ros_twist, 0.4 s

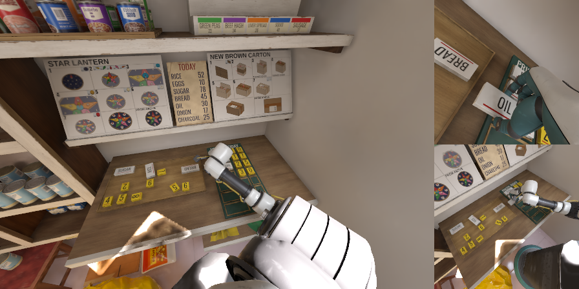R 440 -423 61, 3 -1 -100, 85 -52 3, 25, tips 15 20 124, 15 74 125, 7 45 63, -10 43 56, -22 42 51. Base. Head -45 40. Camera 51 -65 660, 54 -54 -65, -71 -71 0

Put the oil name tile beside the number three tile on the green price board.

twist: {linear: {x: -0.135, y: -0.052, z: 0.002}, angular: {x: -0.01, y: 0.00, z: 0.00}}
gripper: {position: 0.009}
thumb: {thumb_x: 0.000, thumb_y: 0.000, thumb_z: 0.000}
index: {index_x: 0.000, index_y: 0.000, index_z: 0.000}
middle: {middle_x: 0.000, middle_y: 0.000, middle_z: 0.000}
ring: {ring_x: 0.000, ring_y: 0.000, ring_z: 0.000}
little: {little_x: 0.000, little_y: 0.000, little_z: 0.000}
cmd_vel: {linear: {x: 0.000, y: 0.000}, angular: {z: 0.000}}
head: {pan: 0.00, tilt: 0.00}
